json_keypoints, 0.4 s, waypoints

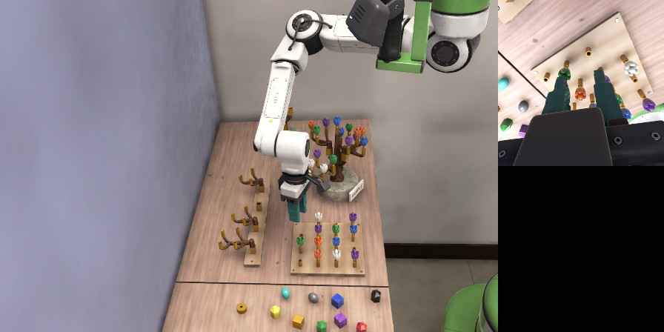R 652 255 133, 0 0 -100, -9 -100 0, 32. Base. Camera 246 1300 1149, 37 -71 -60, -92 -39 -10
{"arm": {"points": [652.3, 254.8, 253.3, 654.5, 280.4, 133.3, 649.6, 228.9, 133.3]}, "base": [0.0, 0.0, 0.000]}

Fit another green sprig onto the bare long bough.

{"arm": {"points": [636.5, 287.3, 221.3, 635.4, 312.9, 101.2, 636.7, 261.1, 101.4]}, "base": [0.4, -0.4, 0.000]}
